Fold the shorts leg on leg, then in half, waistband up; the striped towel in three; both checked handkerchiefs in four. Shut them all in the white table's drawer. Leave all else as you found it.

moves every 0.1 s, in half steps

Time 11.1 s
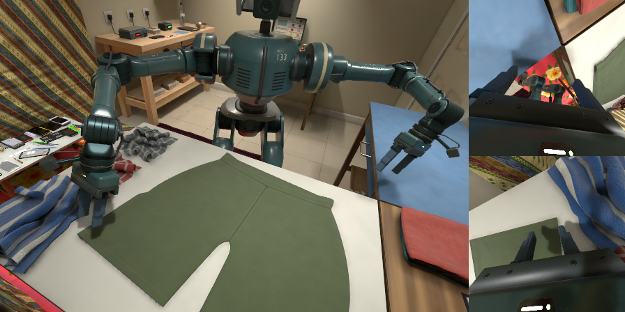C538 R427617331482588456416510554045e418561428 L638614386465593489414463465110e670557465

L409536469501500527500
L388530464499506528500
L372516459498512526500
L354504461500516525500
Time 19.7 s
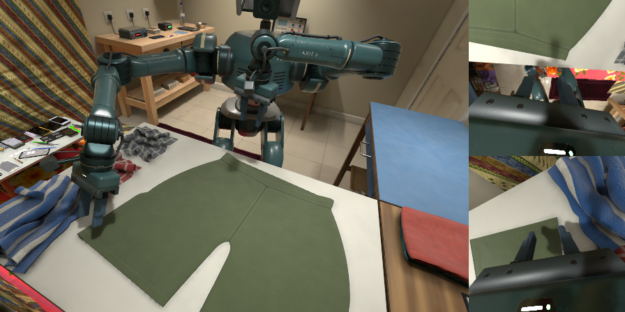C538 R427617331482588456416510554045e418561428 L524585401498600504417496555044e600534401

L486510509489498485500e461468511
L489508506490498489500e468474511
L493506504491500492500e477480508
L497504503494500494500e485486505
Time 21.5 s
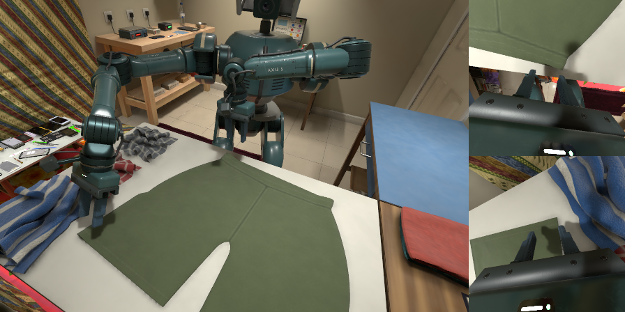C538 R427617331482588456416510554045e418560428 L514606406509599495417511554044e583535401

L478554510
L478552510
L481546506
L485536507
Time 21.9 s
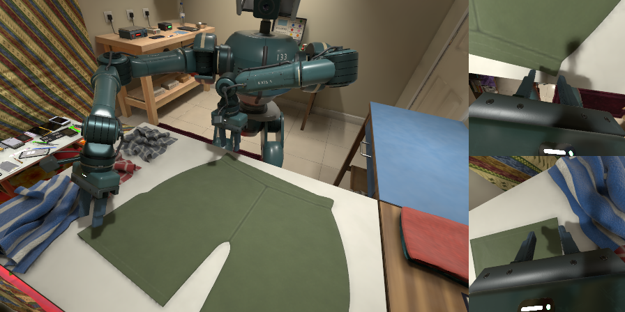C538 R427617331482588456416510554045e418561428 L510616408509599495417511554044e577540400

L491522505
L496510501
hold
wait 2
R500504500 L500502500
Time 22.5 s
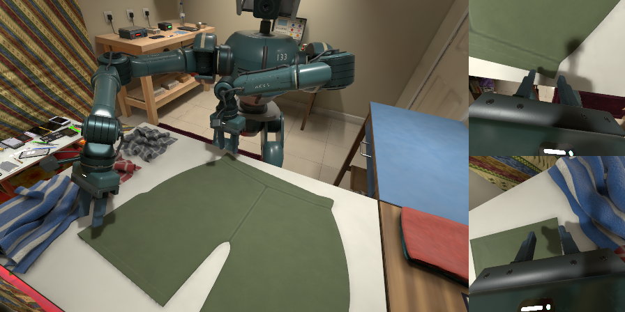C538 R427617331482588456416510554045e418561428 L509618409509599495417511554044e575542400

R500508500 L500506500500500500503
R499514498 L497514499
R497518499500500500503 L497520497
R497520499 L497522497
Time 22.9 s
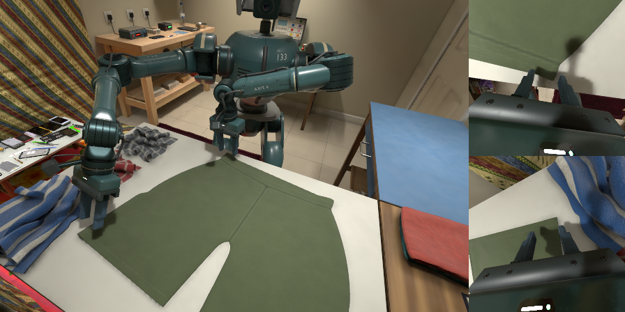C538 R427620331482588456416510554048e418562427 L508621408509599495417511554047e575543400

R497520499 L499522498
R499522498 L497522499
R499520498 L497520499498500501503
R497516499 L499516498
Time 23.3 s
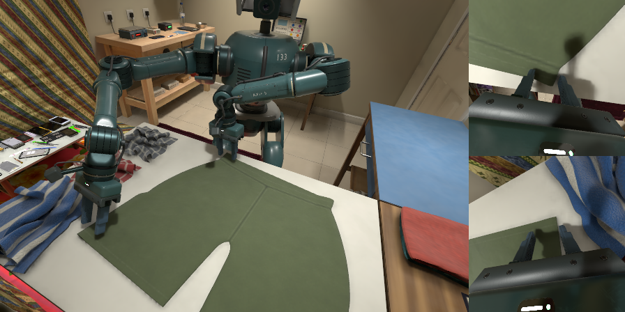C538 R426624331482588456416510554048e419563427 L508625408509599495417511554047e574546400

R498510501 L499510498500500500500
L499506498
hold
L500500500
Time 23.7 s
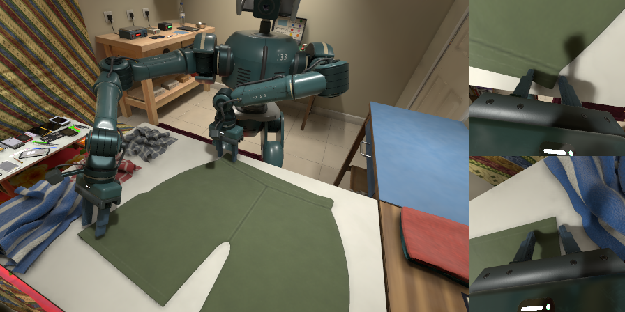C538 R426626331482588456416510554048e419564427 L508627408509599494417511554050e574547399

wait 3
R500504500 L500504500
R500508500 L500506500
L500506500
hold
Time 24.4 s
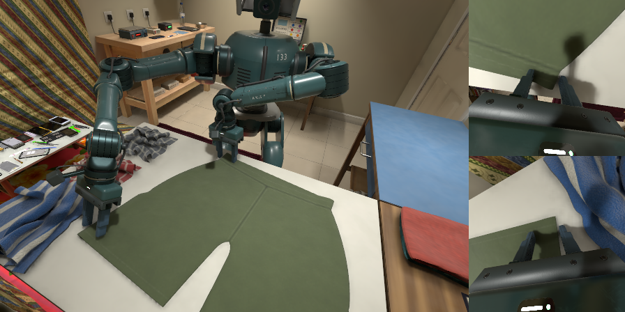C538 R426626331482588456416510554048e419564427 L508628408509599494417511554050e573547399

hold
hold
R502504499 L500504500
R502508499 L500508500
hold
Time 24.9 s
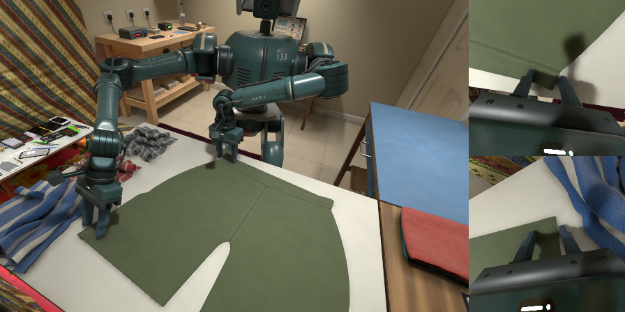C538 R426626331481588456416510554048e419564427 L508628408509599494417511554050e573548399

hold
R500510500503502503500 L500506500503500503500
R500508500506506506497 L500510500505500509496e513506496
R501508497 L501510497504500507500e516500497
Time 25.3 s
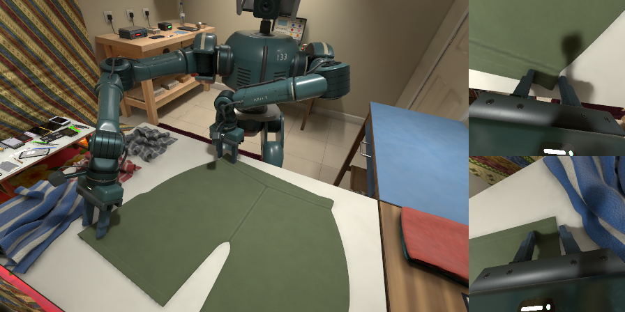C538 R426627331478588458417506556046e420564425 L508629408506600496416507554048e575548399

R505506496503502501495 L505508496503500501493e504502499
R505506496 L505506496
R505506496499500498495 L503506497500500500495
R504506499 L505506496
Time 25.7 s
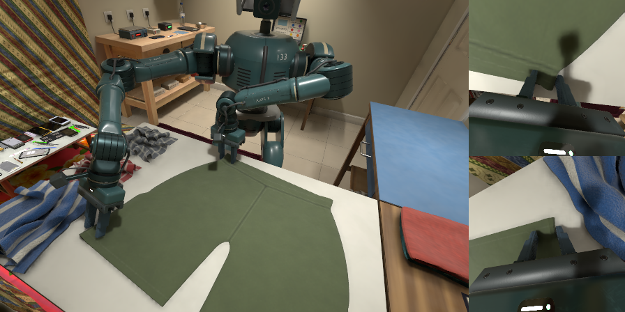C538 R427627330477588458418505556036e421564424 L508629407505600497416506554036e576548399

R504506499499498498495 L506506498499500498495
R505506496 L505506496
R503506497499500498496 L504506499499500498495
R503506497499500498500 L506506498
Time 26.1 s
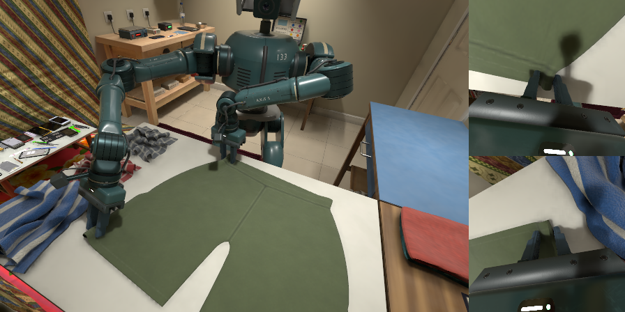C538 R428627330478588458417506556027e421564424 L509629407506600496416507554027e576548399

R503506497499498498495 L504508499499500498495
L506506498
R503506497499498498496 L504506499499500498495
R503506497499498496500 L506506498499500498500
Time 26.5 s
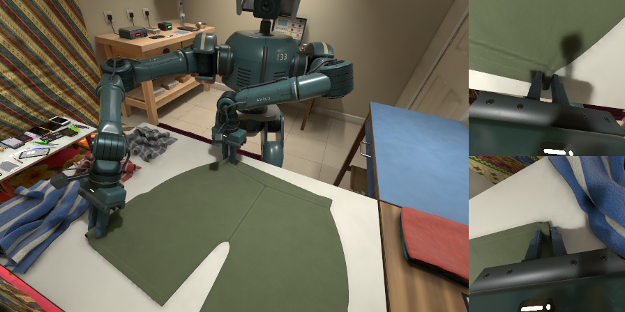C538 R428627329480588456417508555018e421564424 L510629406507600495416509554018e576547399

R501506497499498496495 L504506499499500498495
R503506497 L506506498499500496500
R501506497499498498493 L506508498499500496493
R505506496498498494493 L508508497498500494493
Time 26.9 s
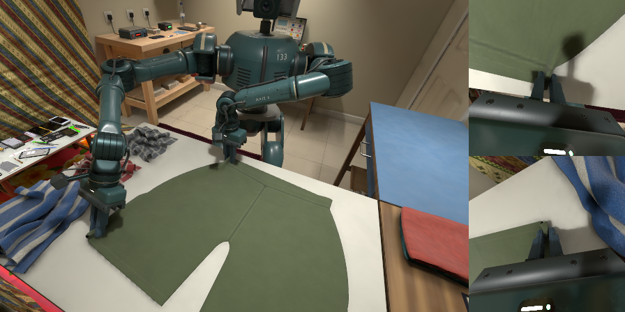C538 R429627329482588455416510553007e421565424 L511628406509599493417511554010e576547399

R503506497498498494500 L507508496498500494495
R501506497499498496500 L507508496498500494495
hold
hold
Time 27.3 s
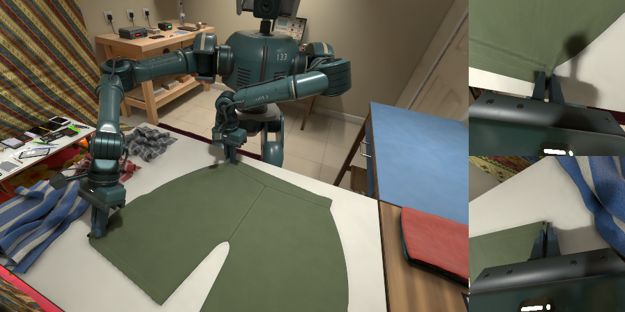C538 R430627328485587454416513552006e420565425 L511628405512599492417514554009e575546399

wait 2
R500504500 L502506499
R500502500500500500500 L502502499
R501496497 L504498499503500501500
R505488496499500503500 L504492499
R509478495 L504486499
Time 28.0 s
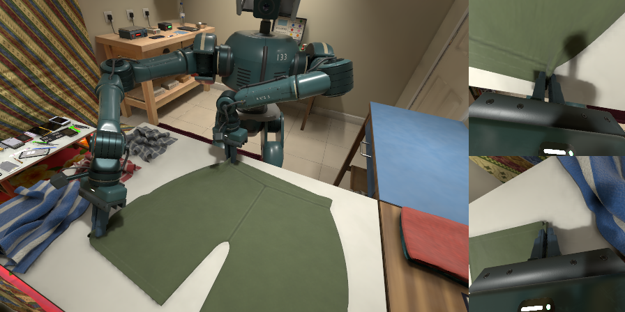C538 R431625328485587453415513552005e420565425 L512627405511599493417513554008e576546399

R511472494497500503500 L506480498501500502500
R514464491497498505500 L507474496504500505500
R520458489497498505500 L509470495504500507500
R527450487496500506500 L513466494504500507500
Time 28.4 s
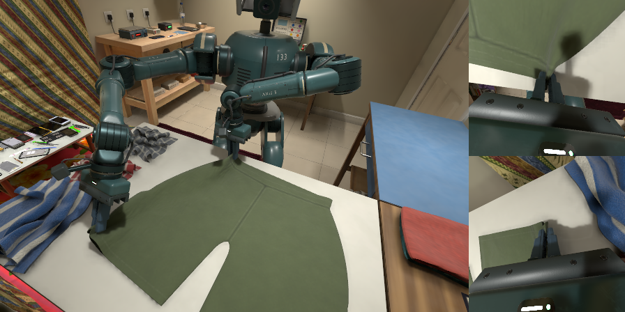C538 R434617326482586451415511551005e421562424 L513622404507600495417509555008e580544399

R532448483494500506500 L516466492505498509500
R535444480494500508500 L520466489508498510500
R540442476496498508500 L523466486508500510500
R544440474496498508500 L525466485505500509500e549484502
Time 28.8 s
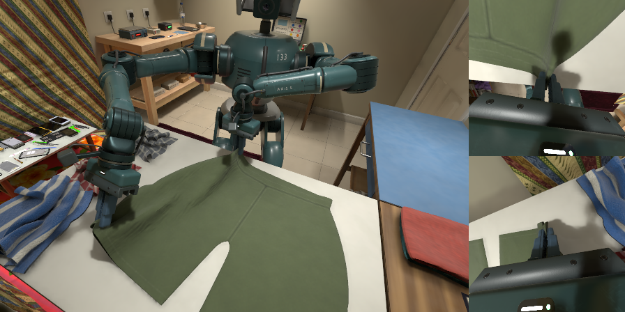C538 R442606322478583448414509550005e425558420 L517614401501600500416501554008e590542398

R545440472494500506500 L526468485505498509500
R545442472494500506500 L528468484506498511500
R547444471494500508500 L528470484508500510500
R549448471494498508500 L530470483508500510500
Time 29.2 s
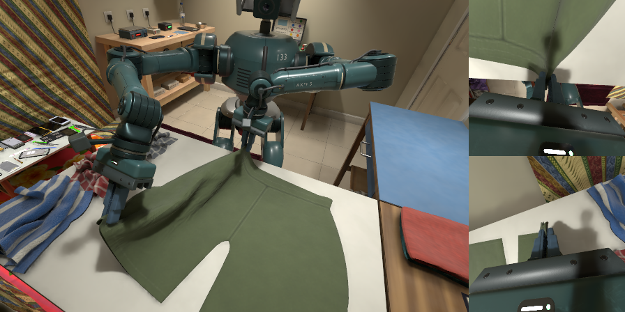C538 R452594316474580445413506549005e432553414 L523608398493600504416492553008e600541399

R551450470494498506500 L530472483508500510500
R551454470494498506500 L530474482506500511500
R552456467494498506500 L532476481506500511500
R554458467494498506500 L533476480508500510500
